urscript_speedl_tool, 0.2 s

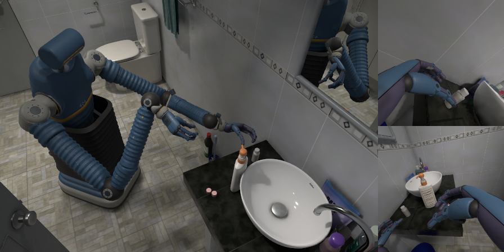R -7 898 840, 78 62 13, 17 0 -99, 38, tips 15 15 144, 24 68 142, 7 68 142, -9 31 70. L 271 1050 899, 45 6 -89, -89 -6 -46, 58, tips 15 -5 143, 23 -78 142, 6 -78 142, -10 -78 137. Camera 1867, -2 72 69, 100 3 0

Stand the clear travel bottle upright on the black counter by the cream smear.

speedl(in_tool([0.000, -0.001, 0.001, 0.00, 0.00, 0.00]), a=5) # right
rq_move(171) # right
set_thumb([0.000, 0.000, 0.000]) # right
set_index([0.000, 0.000, 0.000]) # right
set_middle([0.000, 0.000, 0.000]) # right
set_ring([0.000, 0.000, 0.000]) # right
speedl(in_tool([0.017, -0.008, -0.063, 0.00, 0.00, 0.00]), a=5) # left
rq_move(127) # left
set_thumb([0.000, 0.000, 0.000]) # left
set_index([0.000, 0.000, 0.000]) # left
set_middle([0.000, 0.000, 0.000]) # left
set_ring([0.000, 0.000, 0.000]) # left
